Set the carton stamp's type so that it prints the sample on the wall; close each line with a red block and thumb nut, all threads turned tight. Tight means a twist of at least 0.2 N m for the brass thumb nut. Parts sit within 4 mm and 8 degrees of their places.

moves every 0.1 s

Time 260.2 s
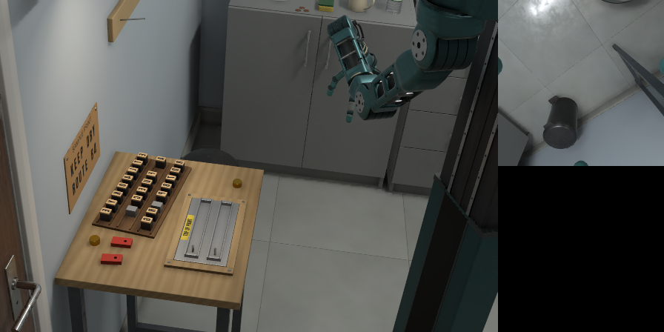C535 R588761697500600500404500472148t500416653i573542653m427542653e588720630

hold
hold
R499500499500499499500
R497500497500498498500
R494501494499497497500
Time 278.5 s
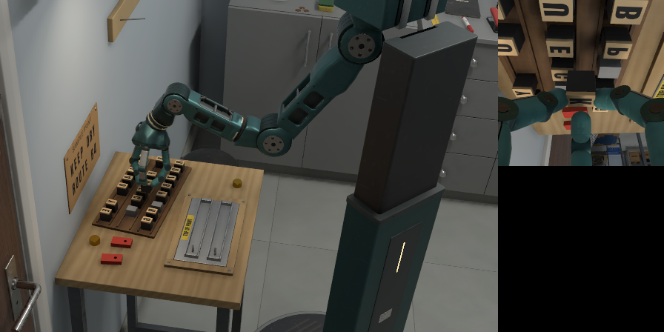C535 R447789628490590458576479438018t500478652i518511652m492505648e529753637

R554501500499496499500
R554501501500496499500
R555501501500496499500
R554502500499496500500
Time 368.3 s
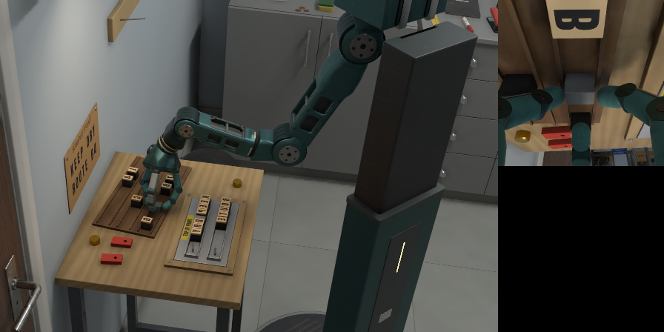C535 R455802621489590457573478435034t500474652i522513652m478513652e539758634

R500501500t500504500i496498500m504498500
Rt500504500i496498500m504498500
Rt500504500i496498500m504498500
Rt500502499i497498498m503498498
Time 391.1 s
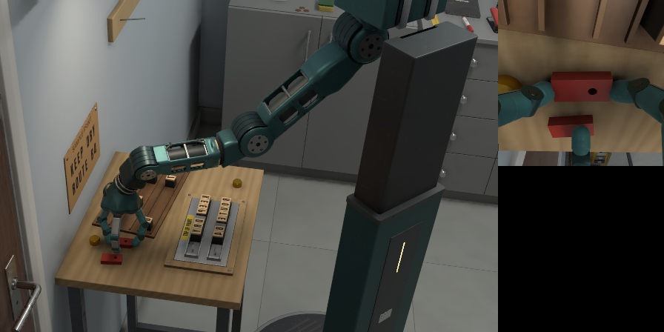C535 R436806586498596473582486445049t500465652i532518652m477514650e514738613

R500490500500502500500t500509498i487493497m506496499
R501479499500505500500
R504469494500510500500
R509466487500515500500
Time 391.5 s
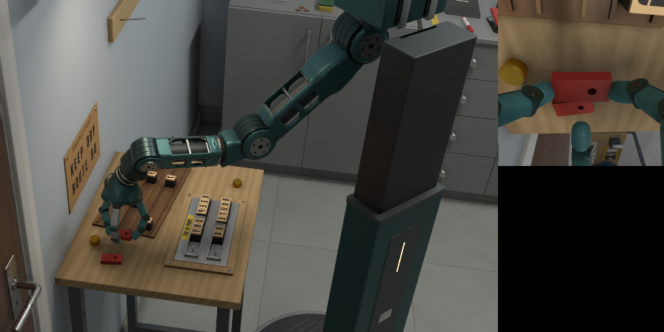C535 R437797584495596473576486437046t500465652i531518652m481511649e515739612

R518477473500521500500
R527492459500526500500
R531500452501528499500
R530502454500528499500
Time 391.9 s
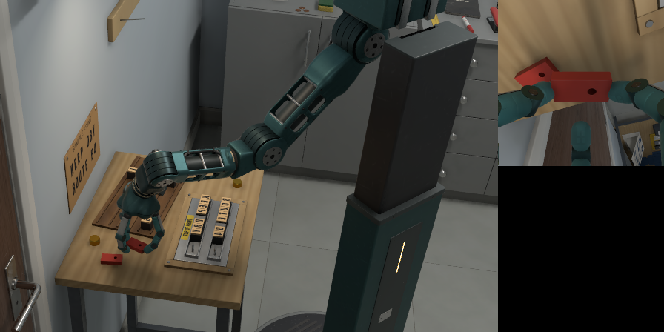C535 R446793570486596476552486416046t500465652i531518652m481511649e520739602

R522510465500523500500
R514520478500517500500
R506525490500511500500
R502525497500507500500
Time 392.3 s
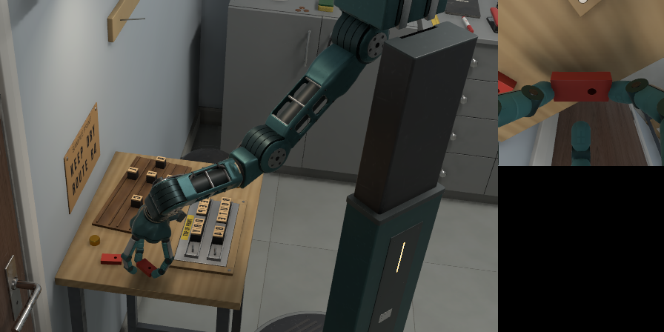C535 R453801559480596481527487404046t500465652i531518652m481511649e521735594

R500519500
R500512500499501499500t500507498i491495497
Rt500502499i497498499
R500502501500500500500t500499500i501500500
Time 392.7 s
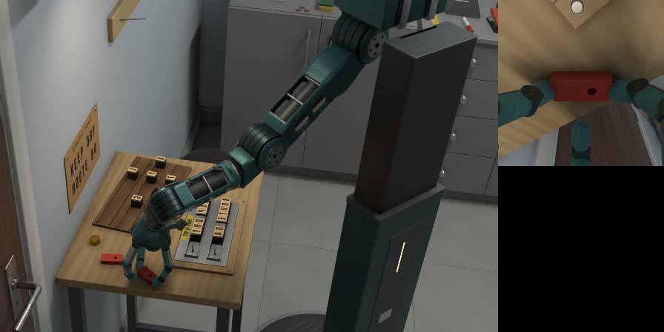C535 R453806559480596481525486404047t500464652i532518652m481511649e519732593

Rt500499500i501501500m499501500
Rt500498500i502501500m498501500
Rt500498500i502501500m497502500
Rt500494500i505503500m492505501
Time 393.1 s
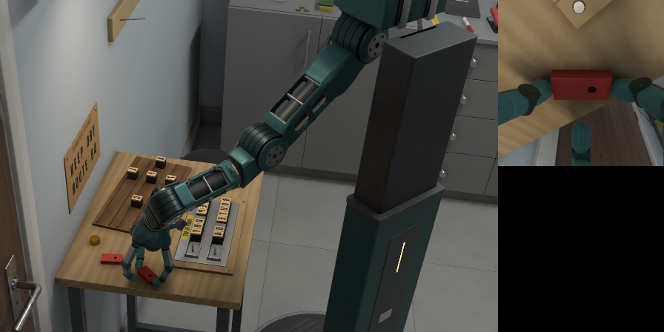C535 R453806559480596481525486404051t500461652i534520653m479512649e519732593

Rm487508502
Rt500498500i502501500m487507502
hold
Rt500501500m495503501
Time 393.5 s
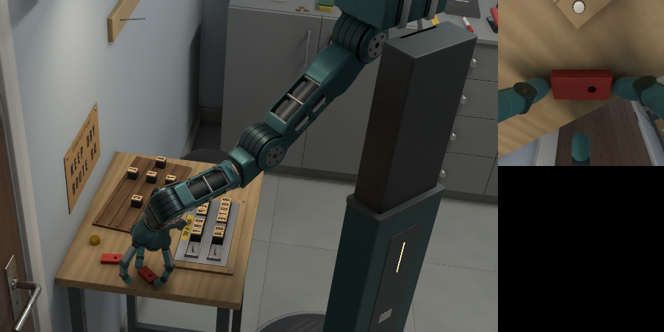C535 R453806559480596481525486404066t500458652i537521652m466520652e519732593

hold
Rm498501501
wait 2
R500490500500497500500
R500479500499492500500t500503500i497499500m503499500
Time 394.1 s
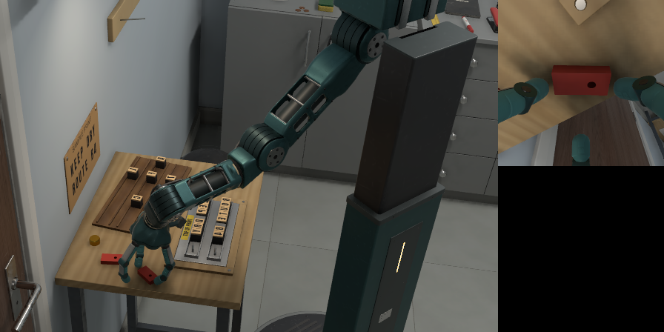C535 R452803559481596480528486405067t500458652i537521652m464521653e520733593

R501472500498485501500t500508500i493496500m507496500
R502471501498479501500t500512500i490494500m511494500
R503480502498471500500t500511500i490494500m510494500
R503491502497464500500t500503499i495497499m505497499
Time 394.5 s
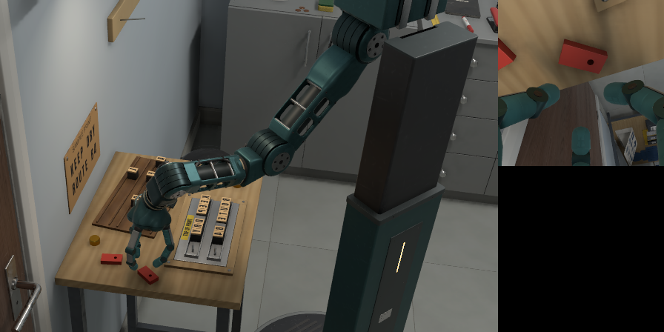C535 R454793559489595472559484421044t500470652i527516653m474515653e524740599

R503498501496461500500t500501500i499499500m502499500
R503499501496461500500t500501500i499499500m501499500
R503500501496461500500t500505499i495497498m505497498
R503500501496461500500t500501500i499499500m501499500
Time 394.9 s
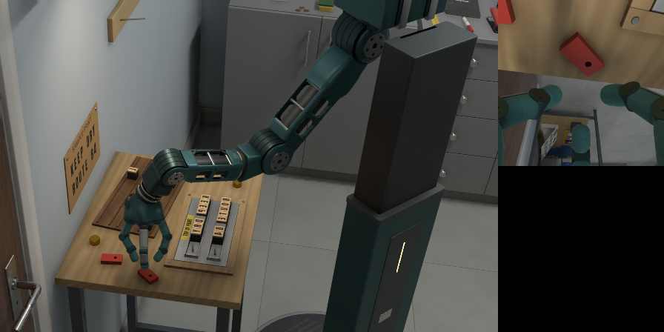C535 R455793559507593465592480466038t500472652i524514651m477513652e525744605

R503501501496460500500t500501499i498499499m503498499
R503502501496461500500t500504499i495497499m505497499
R503507500496466500500t500500501i499500500m501500500
R503512500497473500500t500503500i496498499m504498499
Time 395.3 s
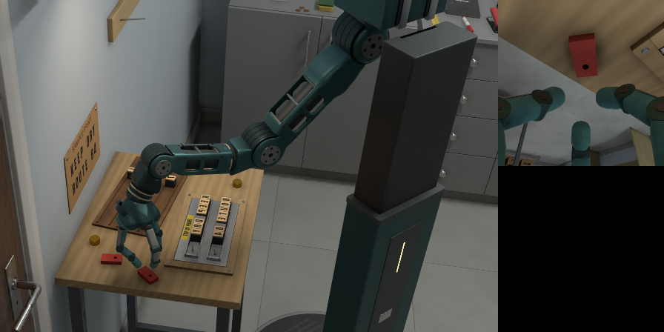C535 R457794559523592468597480513032t500474651i521512651m480512651e520742608

R503517500498484500500t500498501i503502501m496502501
R501517500
R501512501500499500500
hold
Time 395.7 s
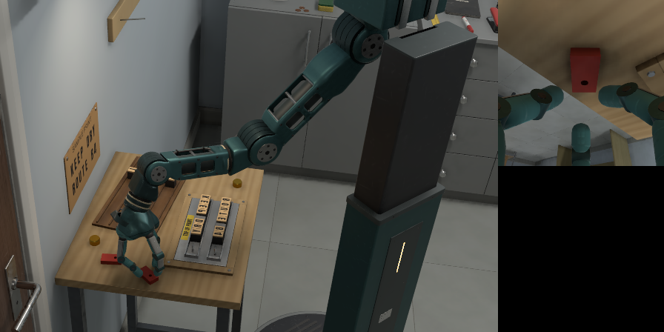C535 R458801560528591471594480527038t500473652i524514652m477513652e518741609

Ri501500501
hold
R501501500
R502505500
R503509500
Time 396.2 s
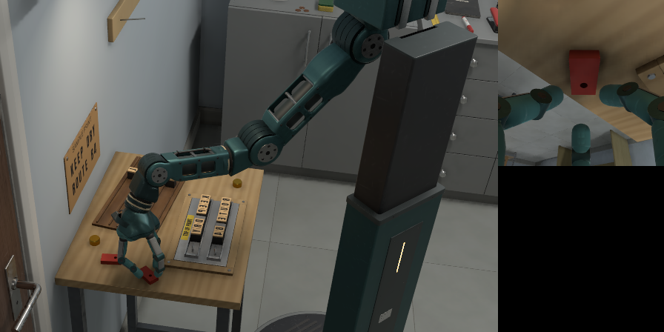C535 R458802560528591471594480527039t500473652i524514653m476514652e519741609

R503511501
R502511501t500502501i497498500m501499501
R500508500t500504501i495497500m503498501
R500504500t500505500m504498500
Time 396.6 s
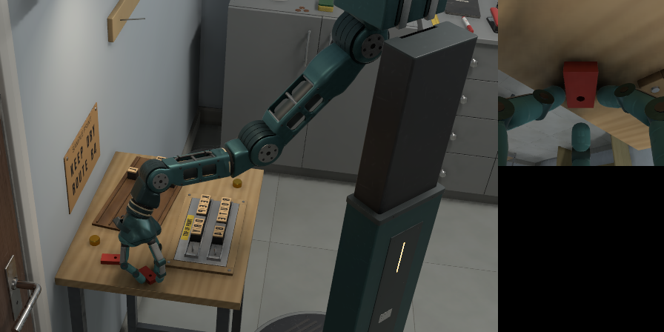C535 R459806560528591470594480527034t500475653i522512653m478513653e519741609

R500501500t500506500i495497500m505497500
Rt500502499i499499499m502499499
Rt500504498i495497497m505497498
Rt500507496i490495495m508496496
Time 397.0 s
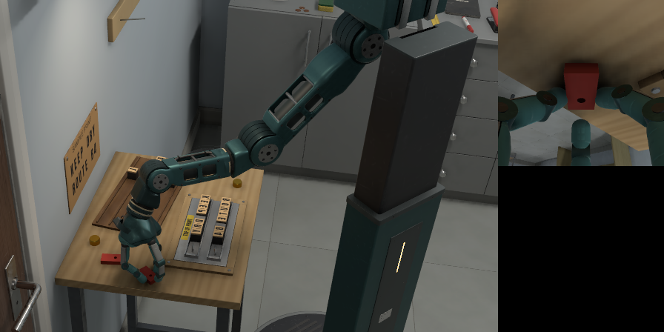C535 R459806560528591471594480527027t500478652i520511652m482510651e519741609

Rt500509496i488493494m509495495
Ri489494496
R500498500500501500500m504498498
R500491500500503500500
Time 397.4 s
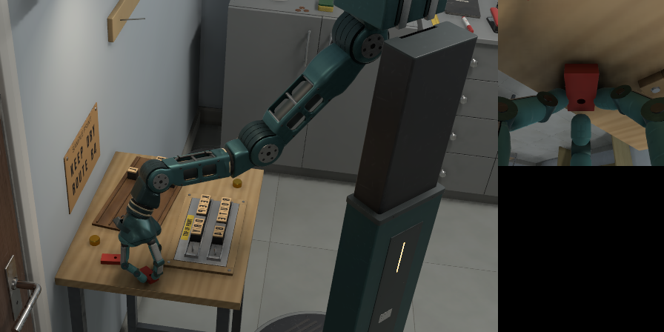C535 R459806560528591470594480526020t500478652i519511652m490506647e519741609

R501482500500505500500i489494495
R502472502500509500500
R506468506500513500500
R517477516500521500500
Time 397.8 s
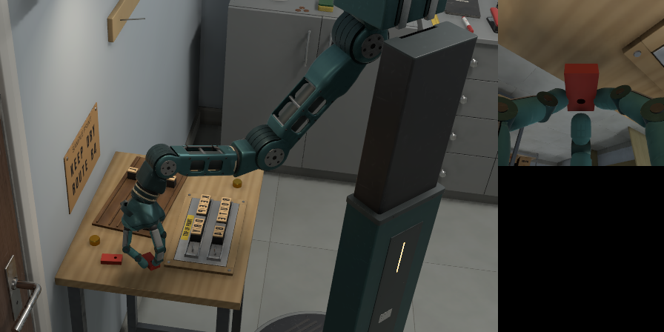C535 R460794561522591466597480511020t500478652i519511652m490506647e523745610

R528490527500529499500
R535498534500533499500
R537499535500534500500
R535501533500534499500
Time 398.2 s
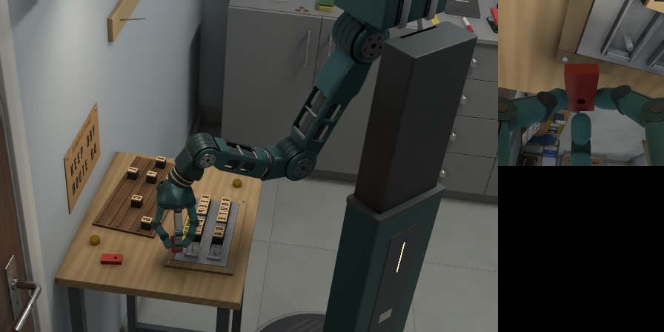C535 R474793575504591459592480465020t500478652i519511652m490506647e542758618

R530504529500531499500
R520510519501519499500
R510514509
R502510503
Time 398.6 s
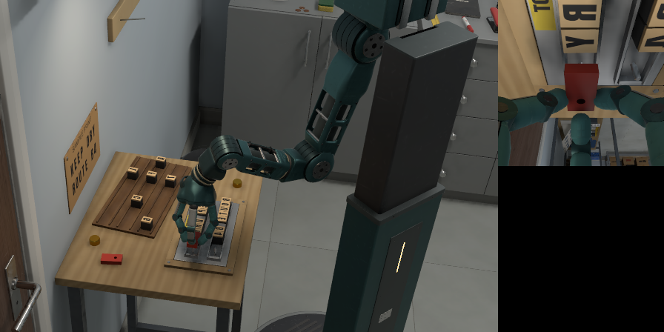C535 R481797581495591460581480445020t500478652i519511652m490506647e554762624

R500505501
hold
hold
R500501502
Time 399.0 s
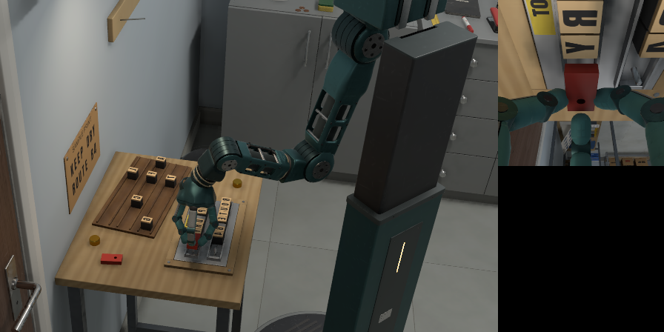C535 R481797582496591460581480445020t500478652i519511652m490506647e554762624

R500503505500499500500
R500504504
R500505501
R500506500
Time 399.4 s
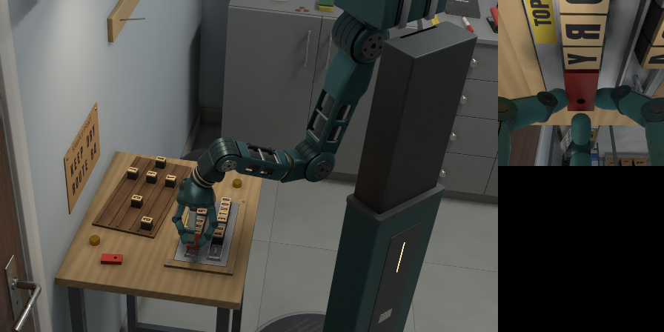C535 R481799583496591460581480445020t500478652i519511652m490506647e555762624

R501507500
R501507500
R500507500t500506498i492495496
Rt500502499i497498499
